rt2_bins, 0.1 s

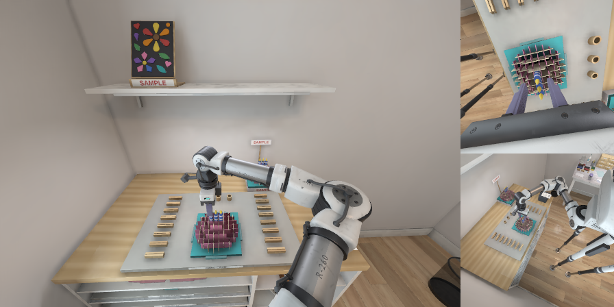R 679 58 179, 0 0 -100, 100 0 0, 40. Base. Camera 261 -3 653, 87 -3 -49, -4 -100 0

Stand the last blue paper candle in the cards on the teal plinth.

0 128 128 138 128 128 128 162 128 128 128
